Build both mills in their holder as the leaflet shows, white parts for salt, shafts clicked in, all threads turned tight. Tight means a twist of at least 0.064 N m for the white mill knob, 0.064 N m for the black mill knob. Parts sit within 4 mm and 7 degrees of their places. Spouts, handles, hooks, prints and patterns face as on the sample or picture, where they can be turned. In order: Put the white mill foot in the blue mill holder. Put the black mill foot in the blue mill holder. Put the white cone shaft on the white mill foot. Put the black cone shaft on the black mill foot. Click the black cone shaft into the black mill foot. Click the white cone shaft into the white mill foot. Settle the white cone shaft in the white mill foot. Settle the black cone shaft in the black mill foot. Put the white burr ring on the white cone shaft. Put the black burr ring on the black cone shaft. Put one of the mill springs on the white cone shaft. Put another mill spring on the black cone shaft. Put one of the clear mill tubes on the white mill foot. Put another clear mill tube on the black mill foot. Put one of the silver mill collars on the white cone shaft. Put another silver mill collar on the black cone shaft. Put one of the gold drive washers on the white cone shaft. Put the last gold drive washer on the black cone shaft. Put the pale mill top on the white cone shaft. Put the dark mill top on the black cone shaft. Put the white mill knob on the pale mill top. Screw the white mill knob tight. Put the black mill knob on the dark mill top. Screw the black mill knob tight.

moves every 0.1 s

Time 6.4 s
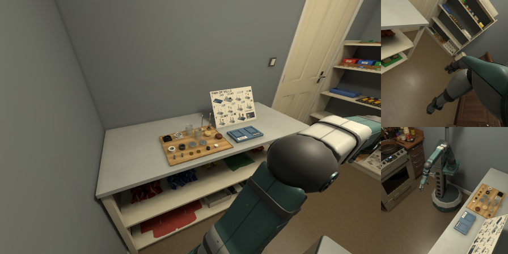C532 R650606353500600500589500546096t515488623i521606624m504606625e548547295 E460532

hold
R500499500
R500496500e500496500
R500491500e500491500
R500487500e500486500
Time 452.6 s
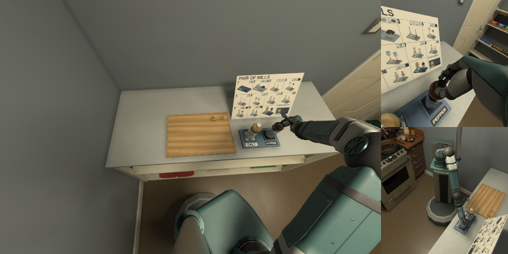C562 R628675350482594528583499556022t515527624i524563626m506563625e584561267 E562562

R497498505477465481500t500496500
R496499505478459477500t500498500
R495500503481456473500i500503500m500502500
R494500502485456471500t500501500
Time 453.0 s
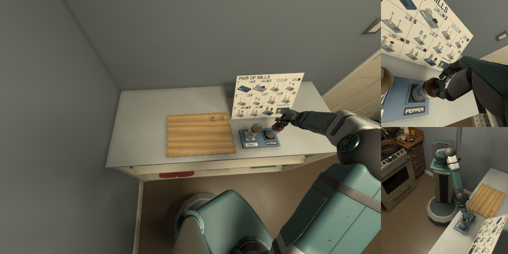C562 R628675351511599496536499593029t515524624i524568626m507567625e583562269 E562562

R494501500490460471500
R494502499495467473500m500501501
R496501499498477479500
R497500499500486486500
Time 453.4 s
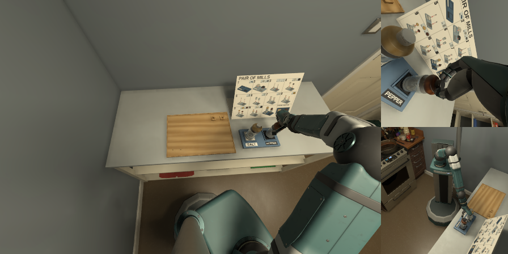C562 R627675351546589502495501600029t515525624i524569626m507569626e580561270 E562562

R499500499500493493500
hold
R500500500500500500500
hold
Rt500505500i500494500m500494500
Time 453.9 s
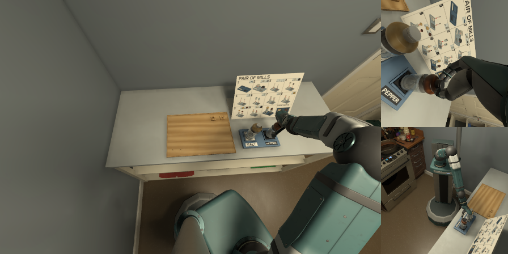C562 R627675351549587504491501600029t515525624i524569626m507569626e580560270 E562562

hold
Ri500494500m500494500
Rt500499500i500494500m500494500
Ri500494500m500499499
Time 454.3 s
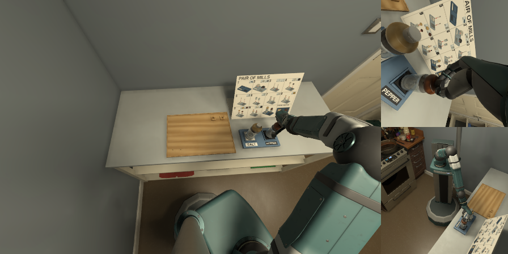C562 R627675351549587504491501600021t515527625i524563626m507563626e580560270 E562562

Rt500501500i499499500m500498499
Rt500507499i499499499m500498499
hold
R501500500500501501500t500506499
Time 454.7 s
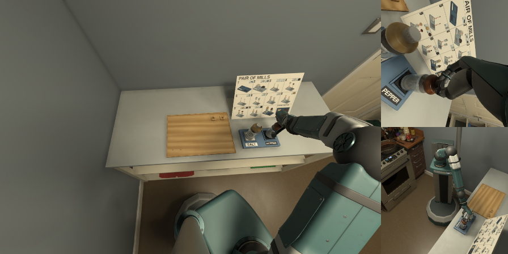C562 R627675351549587504491501600020t515528625i524562626m507563626e580560270 E562562

R501500500500504504500
R502499500500509509500
R504498501501518517500t501504499
R505498501503527524500
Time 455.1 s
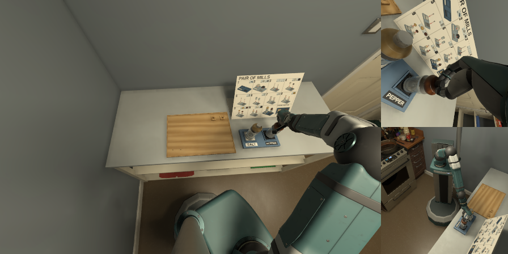C562 R627675351537593498505500600019t515528625i524562626m507563626e581561269 E562562

R506499500507536528500
R506499499512542529500
R505500497517544528500t500505499m499496499
R504500495521544526500i500497499
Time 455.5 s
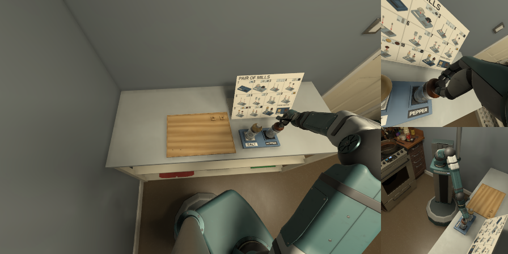C562 R628675351496600504559499581019t515528624i524562626m507562626e583562269 E562562

R503501494523539522500
R502502494523532517500t501506499
R501502496518522511500
R500501497513514507500
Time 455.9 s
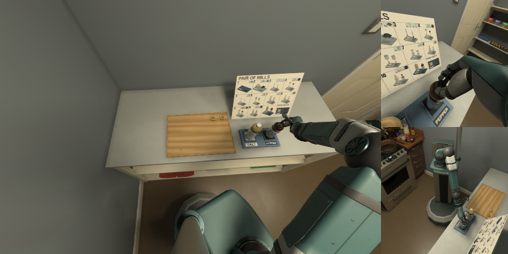C562 R628675350480590540589499545019t515528625i524561625m506562626e584561267 E562562

hold
R500500499502502501500
R500500500
hold
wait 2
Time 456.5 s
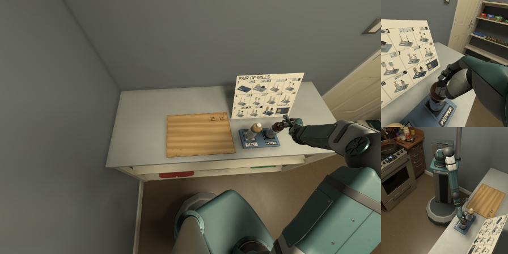C562 R628675350480586546592500540019t515528625i524561625m506562626e585561267 E562562

R500500501496496498500t500503499i499499499m500498499
R500500502491491496500t499500500i500499500m500499500
R499499504484482491500t500498500i500502500m500502500
R498499505479473487500t500496500i500504500m500505500
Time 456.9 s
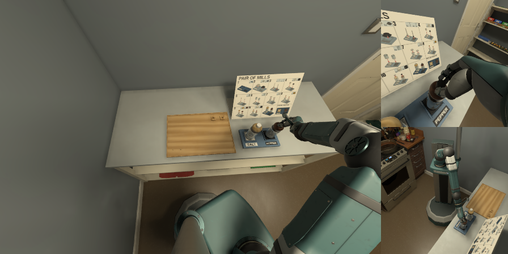C562 R628675350481593532585499552021t515527625i524562625m506562626e584561267 E562562

R497498505477465481500t500495500i500507500m500508500
R496498505478459477500t500497500m500506500
R495499504482456473500t500501500m500503500
R494501502486456471500
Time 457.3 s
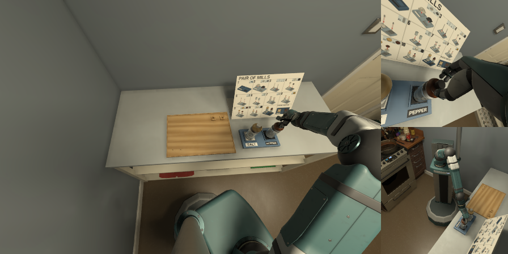C562 R628675351506600498544499590031t515523625i524569625m506569626e583562269 E562562

R493501500490461471500i499500500
R494501499494467473500
R496501499498477479500
R497501499500486486500
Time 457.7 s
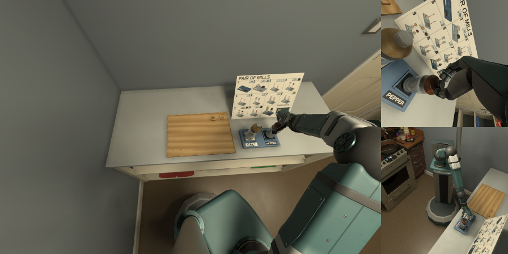C562 R627675351544590501497501600029t515525625i524569625m506569626e580561270 E562562

R499501499500493493500
hold
R500500500500500500500
hold
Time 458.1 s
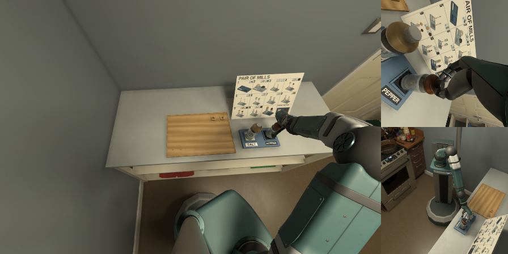C562 R627675351549587504491501600029t515525625i524569625m506569626e580561270 E562562

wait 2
Rt500506500i500495500m500494500
hold
Rt500506500i500495500m500494500
Rt500500499i500495500m500494500
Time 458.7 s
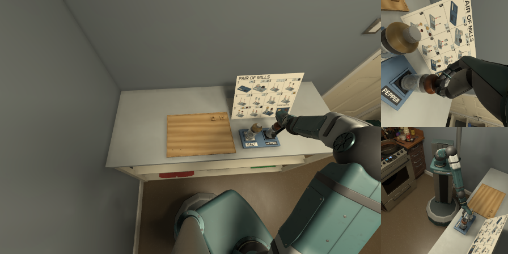C562 R627675351549587504491501600021t515529625i524564626m506564626e580561270 E562562

Ri500495500m500499499
Ri500494500
Rt500506499i500499499m500498499
Rt501509499m500496499
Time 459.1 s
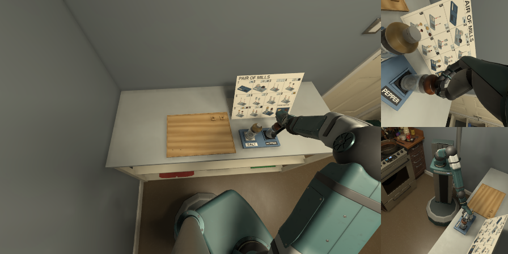C562 R627675351549587504491501600021t515527624i524561626m506563625e580561270 E562562

R501500499500502502500t501508499
R502499500500506506500m500497499
R503498501501514513500t500505499i499498500
R504498501502523521500
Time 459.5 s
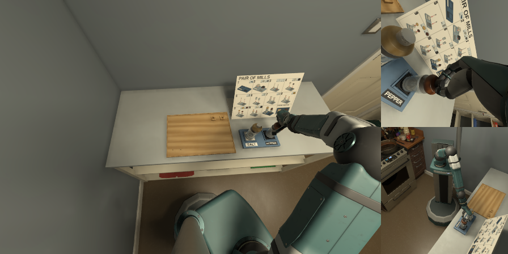C562 R627675351541591500501500600019t515529625i524563625m506563625e580561269 E562562

R505498501505531527500
R506499500509539529500
R506499498514543529500t500506499i500498499
R505500496519545527500
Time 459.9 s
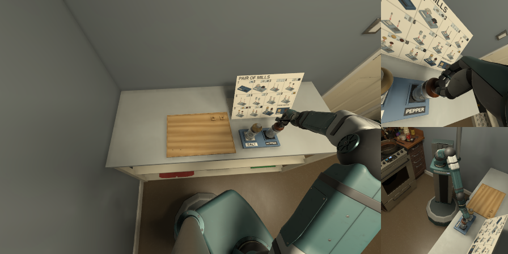C562 R628675351500600501552499586019t515528625i523562626m506562625e583562269 E562562

R503501495522542524500t501507499m500497499
R503501494523536519500
R502501495521527514500i500497499
R501501496516518509500
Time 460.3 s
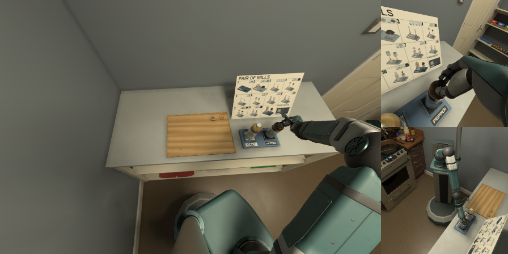C562 R628675350481591537588499548019t514529625i524563625m506562625e584561267 E562562

R500501498510510505500
hold
hold
R500500500500500500500
hold
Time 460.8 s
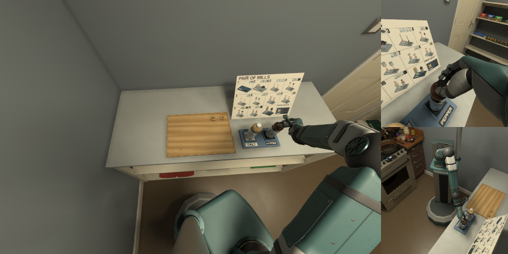C562 R628675350480586546592500540019t514529625i524563625m506562625e585561267 E562562

R500499500498498499500t501503499i500498499m500498499
R500499501494494497500t499500500i499500500m500499500
R500499503488487494500t500498500i500502500m500502500
R499499505482479489500t500496500i500505500m500505500
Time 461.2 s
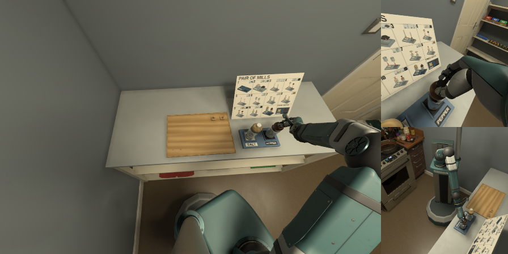C562 R628675350481591536588499548020t514527625i524563625m506562625e584561267 E562562

R498498505478470484500t500495500i500506500m500507500
R497498505477462479500t500497499i500504500
R495499504479457475500t501499499
R494500503483456472500
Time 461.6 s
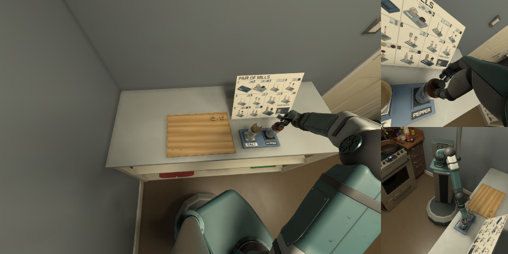C562 R628675351500600501551499586030t514524624i524569625m506569625e583562269 E562562

R494501501488459471500t501501500
R494501500493464472500
R495501499496473477500
R497501499498482483500
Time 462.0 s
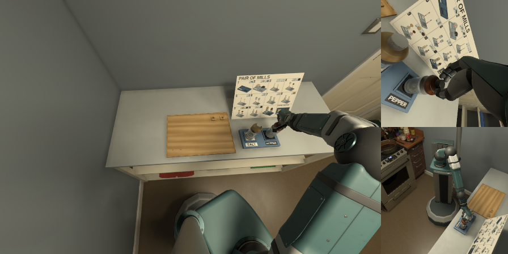C562 R627675351540592499502500600029t515524624i524569625m506569625e580561269 E562562

R498501499500490490500
R499501500500496496500
R500500500500499499500
hold
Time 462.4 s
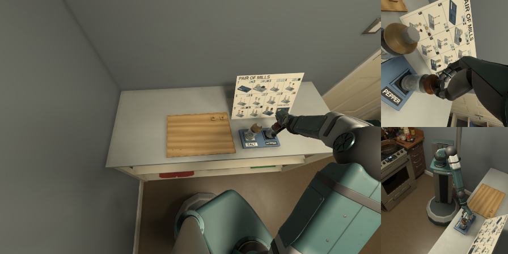C562 R627675351548588503492501600029t515525624i524569625m506569625e580561270 E562562

hold
Rt500505500i500495500m500495500
hold
Ri500495500
Rt500499500i500495500m500495500
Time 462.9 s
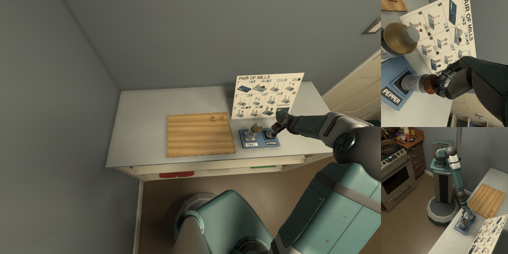C562 R627675351548588503493501600022t515528624i524564625m506564625e580561270 E562562

Rt500499500i500495500m500495500
Ri499500500m500498500
Rt500506499i499499499m500500499
Rt500508498
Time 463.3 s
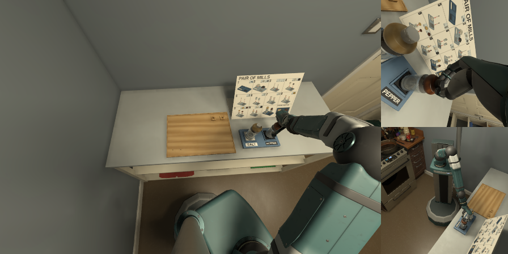C562 R627675351548588503493500600021t515527624i524563625m506563625e580561270 E562562

R500500500500502502500t500508498i500497499m500499499
R501499500500506506500m500498499
R503498501501513513500t501505499m500497499
R504498501502522520500
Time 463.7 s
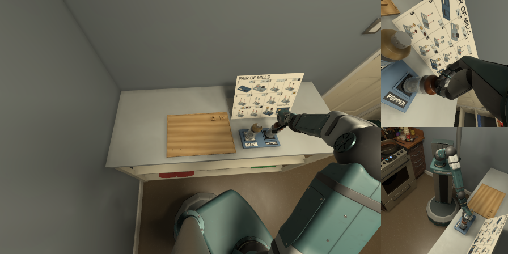C562 R627675351536593498506500600019t515529624i524563625m506563625e580561269 E562562

R505498501505531525500
R506498499509538528500
R506499498514542528500
R505500496518544527500i499498500m500498500
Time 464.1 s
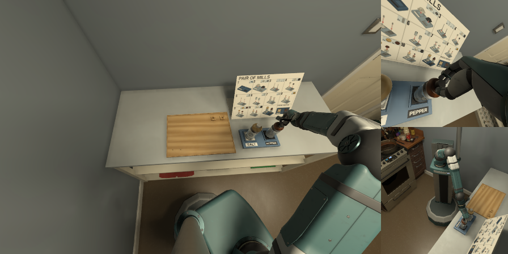C562 R628675351496600504558499581019t515528624i524562625m506563625e583562269 E562562

R503500495521541523500
R503501494523535519500i499497499
R502501495520527514500
R501501497515518509500t501504499i500498499
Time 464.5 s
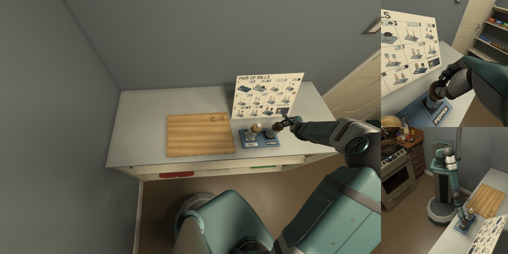C562 R628675350480590538589500546019t515528624i524563625m506563625e584561267 E562562

R500501498509509505500
R500500499504504502500
Rm500499499
R500500500
hold
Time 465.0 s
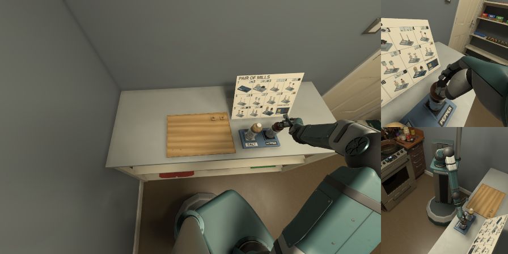C562 R628675350480587545591500541020t515528624i524563625m506563625e585561267 E562562

R500500500498498499500t501502500i500499500m500499500
R500500501494494497500t500499500i500499500m500500501
R500499503489487493500t500498500i500502500m500502500
R499499504483479489500t500496500i500504500m500504500
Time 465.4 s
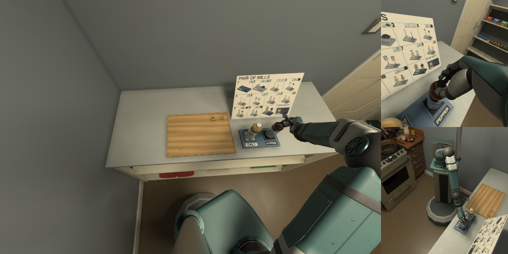C562 R628675350481592535587499549022t515527624i524563626m506563625e584561267 E562562

R498499505479470484500m500504500
R497499505478463480500t500498500i500504500m500504500
R495499504480459476500t501500500
R494500503483457473500t500501500
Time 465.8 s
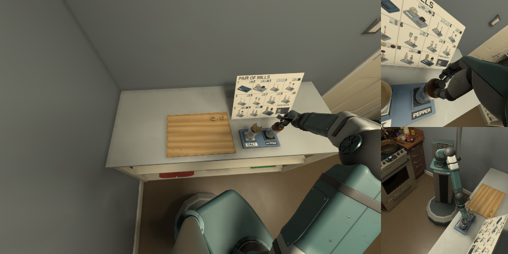C562 R628675351500600501552499585029t515524624i524568626m506568625e583562269 E562562

R494500501488459472500
R495501500493465473500
R496501499496473477500
R496501499498482484500
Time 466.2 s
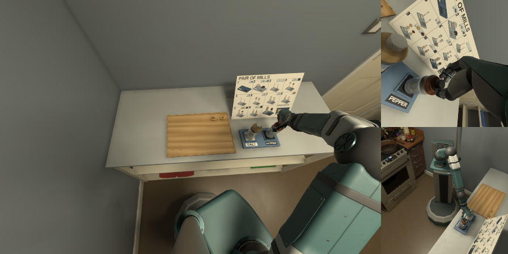C562 R627675351539592499503500600029t515525624i524568625m506568625e581561270 E562562

R498501499500490491500
R499500500500496496500
hold
hold
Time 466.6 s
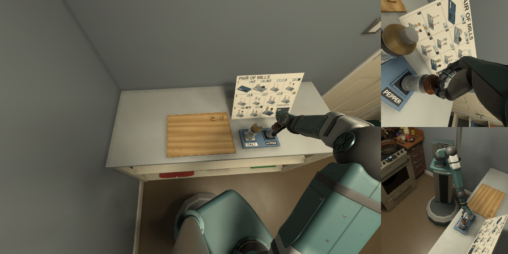C562 R627675351547588502494501600029t515525624i524568625m506568625e580561270 E562562

hold
Rt500505500i499494500m500496500
hold
Rt500505500i500494500m500496500
Rt500499500i500494500m500496500
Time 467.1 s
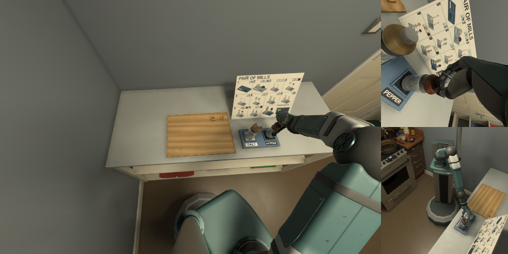C562 R627675351546589502494501600021t515528625i524563626m506565625e580561270 E562562

Ri500499500m500496501
Rm500495500
Rt500503499i500497499m500500499
Rt501508499i500495499m500499499
R501500499500502502500t501507499m500500499
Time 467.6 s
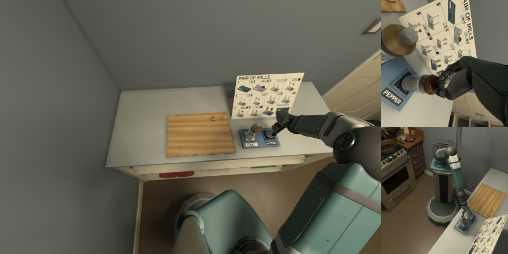C562 R627675351546589502494501600020t515527624i524561626m507563625e580561270 E562562

R501499500500506506500t500505499i499497499
R503499501501513513500i499496499m500498499
R504499501502522519500
R505498500505530524500t501504499
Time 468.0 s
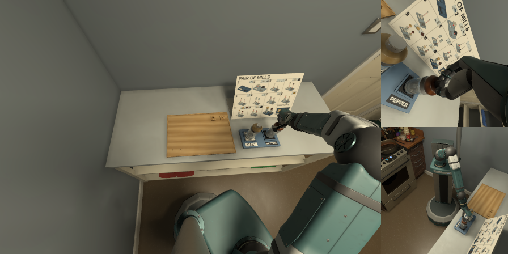C562 R627675351530595496513500599019t514528624i524561626m507563625e581561269 E562562

R506498499509537527500
R506499498514541527500
R505500496518542525500
R503500495520540522500t502505499
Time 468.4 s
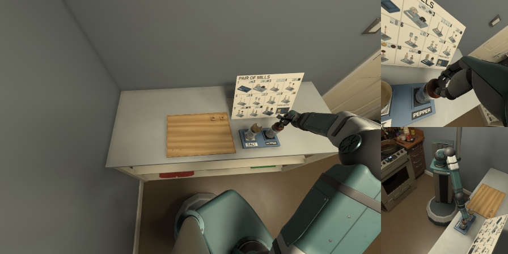C562 R628675351492599508564499577019t514528624i524561626m507562625e583562268 E562562

R503500495522534519500
R502501495519526513500
R501501496515517509500t502504499m500499500
R500500498509510505500
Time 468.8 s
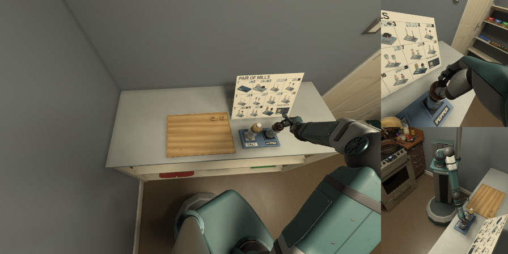C562 R628675350480590539589500546019t515528624i524561626m507562625e584561267 E562562

hold
hold
hold
R500499500496496498500t501502500i500498500m500499500
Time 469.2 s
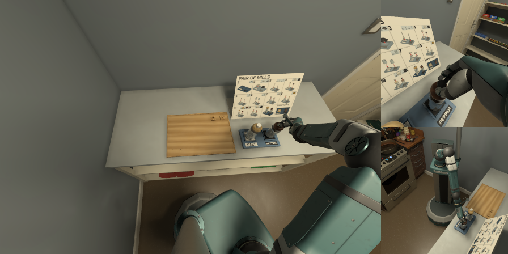C562 R628675350480588543591500543019t515528624i524561626m507563625e585561267 E562562

R500499501492491495500t499500500i500501500m500499500
R499499503486483491500t500498500i500502500m500502500
R498499504481475487500t500496500i500504500m500505500
R497498505479467482500t500496500i500504500m500505500
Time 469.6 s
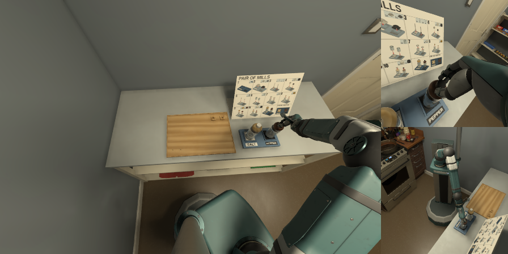C562 R628675350484596521578499563023t515526624i524563626m507564625e584561268 E562562

R496499505479461478500t500498500
R495500503482458475500t500501500i500505499m500502500
R495500502486458473500t500501500
R494500500491463473500i499503499m500501500
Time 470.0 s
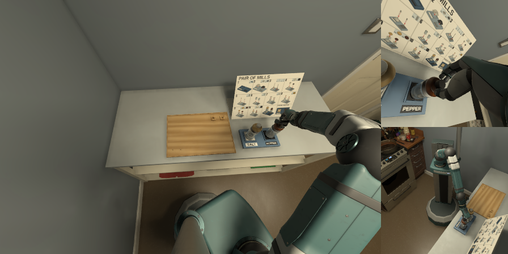C562 R627675351516599495530500596029t515524624i524568625m507568625e582562269 E562562

R495501499495469475500i499501500
R496501499498478481500
R498501500499486487500
R499501500500493493500
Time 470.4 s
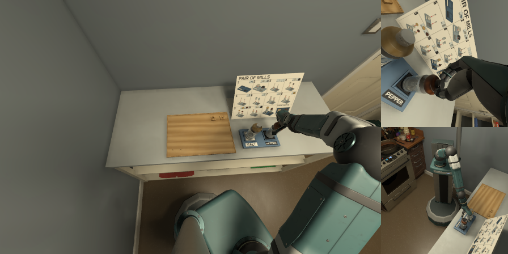C562 R627675351545589501496501600030t515524624i524569625m507568625e580561270 E562562

hold
hold
hold
Rt500505500i500495500m500495500
hold
